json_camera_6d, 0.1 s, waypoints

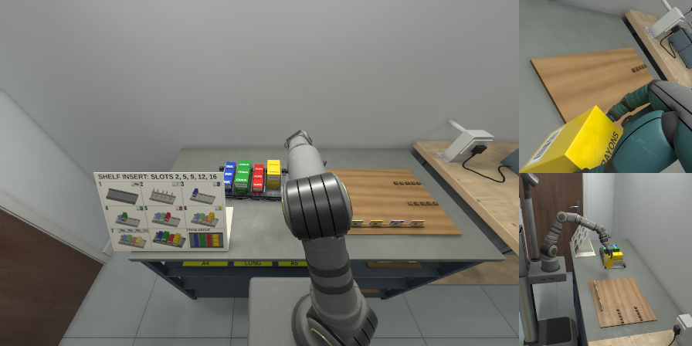R 214 5 716, 0 69 72, 94 -25 24, 36, tips 13 5 105, 13 70 105, 6 38 53. Base. Head 0 46. Camera 682, 0 -70 -72
{"arm": {"position": [0.214, 0.005, 0.716], "rotation": [-0.341, -0.681, 0.648, 0.940, -0.246, 0.237], "gripper": 0.036, "thumb": [0.013, 0.005, 0.105], "index": [0.013, 0.070, 0.105], "middle": [0.006, 0.038, 0.053]}, "base": [0.000, 0.000, 0.000], "head": [0.000, 0.801]}

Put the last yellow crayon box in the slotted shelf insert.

{"arm": {"position": [0.140, -0.001, 0.722], "rotation": [-0.156, -0.709, 0.687, 0.988, -0.112, 0.108], "gripper": 0.021, "thumb": [0.014, 0.023, 0.104], "index": [0.014, 0.054, 0.103], "middle": [0.006, 0.037, 0.054]}, "base": [-0.001, 0.000, 0.000], "head": [-0.013, 0.796]}
